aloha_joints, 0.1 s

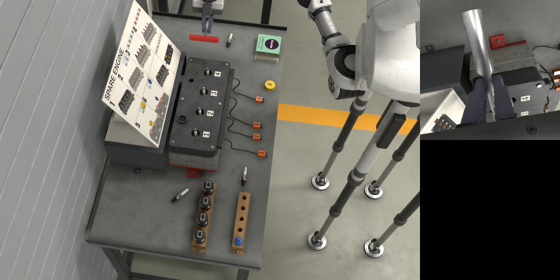R joints 71 99 -88 75 120 -93 94, 748 -252 224, 0 38 -92, -100 -2 -1, 11. Torso joints 642. Base. Camera 530 1017 1681, 8 -48 -87, -99 -16 0
[1.244, 1.722, -1.531, 1.301, 2.096, -1.618, 1.639, 0.10, 0.642, 0.000, 0.000, 0.000]

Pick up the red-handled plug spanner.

[1.265, 1.625, -1.454, 1.301, 2.278, -1.642, 1.669, 0.00, 0.643, 0.000, 0.000, 0.000]
